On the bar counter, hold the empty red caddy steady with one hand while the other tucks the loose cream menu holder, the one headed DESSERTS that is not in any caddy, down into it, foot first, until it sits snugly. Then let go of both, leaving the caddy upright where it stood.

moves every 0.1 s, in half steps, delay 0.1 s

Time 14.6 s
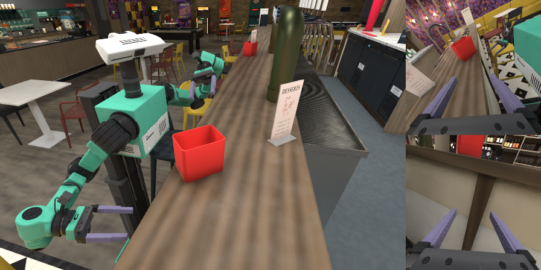C534 R449633338597521512514489402080e384637401 L500579439490536407407531522080e490619527

hold
R500496500 L499496501
R500484500e500484500 L500484500e500486500
R499470501e500468500 L500470500e500470500
R497456500e500458500 L497456500e500456500
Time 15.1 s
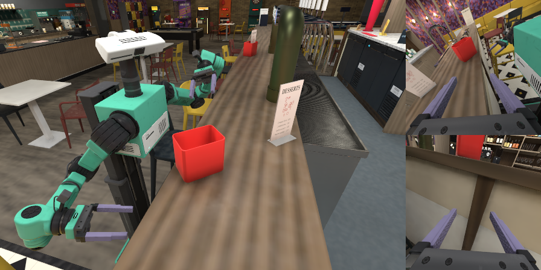C534 R449630338597521512514489402080e384636401 L501576439490536407407531522080e490618527

R497448500e499456499 L497446500e504448502
R500446500e499456499 L499446499e504448502
R500454500e499456499 L500454500e500456500
R500456500e500456500 L500458500e500458500
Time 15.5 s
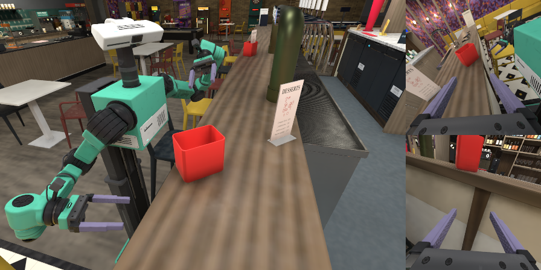C534 R449618338597521512514489402080e383624401 L500565439490536407407531522080e491605527

R500458500e500458500 L499458501e500460500
R499458501e500460500 L497456500e500458500
R497460500e501460501 L497460500e500460500
R497460500e500458500 L500460500e499462499
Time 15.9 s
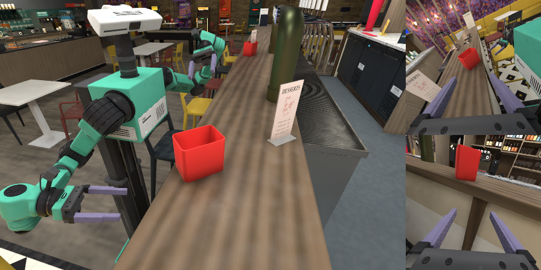C534 R449611338597521512514489402080e383617401 L500557439490536407407531522080e491599527

R500460500e500458500 L500460500e499460499
R500464500e501460501 L500464500e496464498
R500476500e503468503 L497476500e493476498
hold
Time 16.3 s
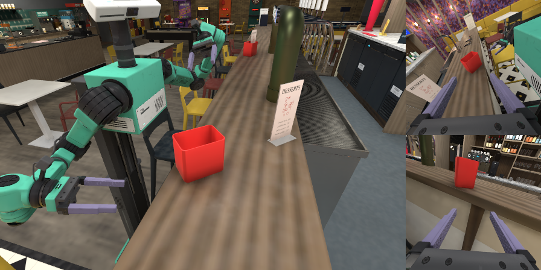C534 R449603338597521512514489402080e384609401 L500549439490536407407531522080e491590527

hold
L500498500
hold
hold
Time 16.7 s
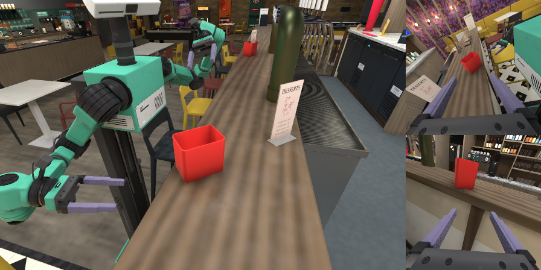C534 R449602338597521512514489402080e384607401 L500549439490536407407531522080e490589527

R506490500501498501470 L500500494500498500460
R516480502501494504500 L500502489500496503460
R534460504503488506500 L504506475503492506460
R551442504503484509500 L507508461504488510460
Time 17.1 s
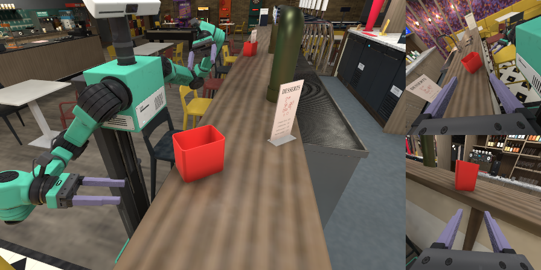C534 R451600339596523515517490402050e383606399 L501549438492536407407529520062e490589527

R566428506503482511500 L507510449505484511487
R578420509501484513500 L509512442505484511500
R582418514501486513500 L509512442507482513500
R584418519498490513500e520472379 L509512442507482513500
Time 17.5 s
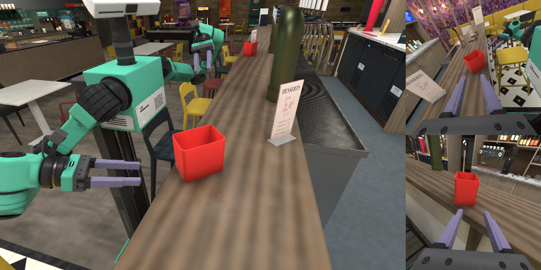C534 R466584340591531527531494405050e379603380 L502552426498540409403521511034e493583527

R587422525497492511500e536464378 L509512445508482512500
R590426528494494511500 L509512445510484510500
R591432532494496511500 L507514444511484512500
R592436537494498511500 L507514444511482512500
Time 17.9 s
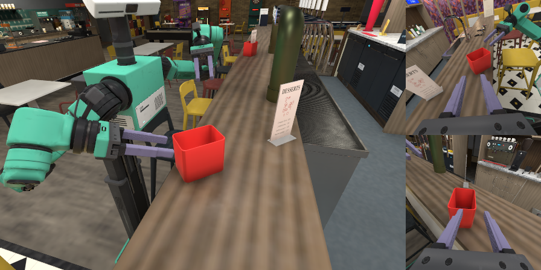C534 R488567346584543532538495408050e387589347 L504555412507548413401511498034e504574518

R594442544494498511500e579416406 L506512445511482509500
R595446548493498513500e589412419 L504512446511484509500
R595452554493498513500 L504514446511484509500
R596456558494498511500 L506514448513482507500
